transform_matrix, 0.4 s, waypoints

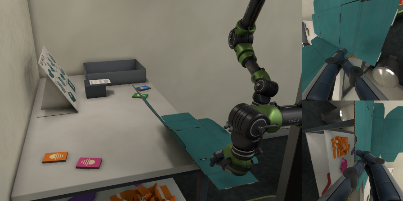R 255 -112 806, 87 14 -48, 47 8 88, 0, tips 0 27 140, 12 17 152, -12 25 156. L 480 171 848, 4 -68 -74, -5 74 -68, 0, tips 0 -26 140, 12 -22 157, -12 -19 155. Base. Camera 890 810 1375, -26 -89 -38, -96 28 0
right matrix: -0.159 0.471 0.868 0.255 0.987 0.078 0.138 -0.112 -0.003 0.879 -0.477 0.806; gripper: 0.000; thumb: 0.000 0.027 0.140; index: 0.012 0.017 0.152; middle: -0.012 0.025 0.156
left matrix: -0.998 -0.046 0.036 0.480 -0.058 0.735 -0.675 0.171 0.004 -0.676 -0.737 0.848; gripper: 0.000; thumb: 0.000 -0.026 0.140; index: 0.012 -0.022 0.157; middle: -0.012 -0.019 0.155
base: 0.000 0.000 0.000

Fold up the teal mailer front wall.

right matrix: -0.146 0.374 0.916 0.268 0.989 0.056 0.135 -0.112 0.000 0.926 -0.378 0.754; thumb: 0.000 0.033 0.136; index: 0.012 0.015 0.151; middle: -0.012 0.018 0.156
left matrix: -0.991 -0.112 0.073 0.449 -0.134 0.802 -0.582 0.080 0.007 -0.587 -0.810 0.844; thumb: 0.000 -0.034 0.134; index: 0.012 -0.017 0.155; middle: -0.012 -0.016 0.156
